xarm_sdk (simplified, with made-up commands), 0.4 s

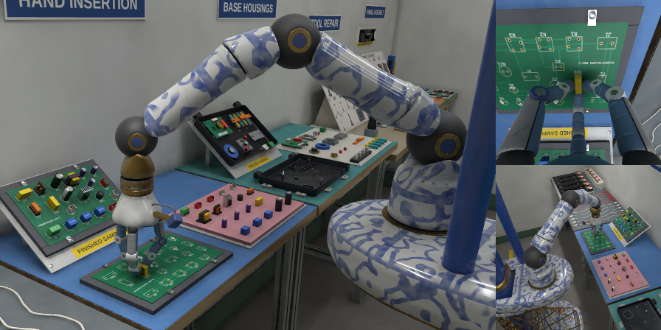R 441 422 20, 0 0 -100, 37 93 0, 11, tips 0 -14 147, 12 7 148, -11 6 146. Base. Camera -248 958 510, 60 -74 -31, -77 -64 5
arm.set_servo_cartesian([440.6, 421.9, 20.4, 179.8, 0.1, 158.5])
arm.set_gripper_position(68)
arm.move_thumb(0.0, -14.1, 147.1)
arm.move_index(12.3, 7.4, 147.5)
arm.move_middle(-10.9, 6.5, 146.5)
base.move(0.0, 0.0, 0.0)

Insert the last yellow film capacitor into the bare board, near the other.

arm.set_servo_cartesian([440.5, 422.0, 20.1, 179.8, 0.1, 158.5])
arm.set_gripper_position(100)
arm.move_thumb(0.0, -16.1, 147.1)
arm.move_index(14.7, 8.1, 146.5)
arm.move_middle(-13.0, 7.8, 146.6)
base.move(0.0, 0.1, 0.0)
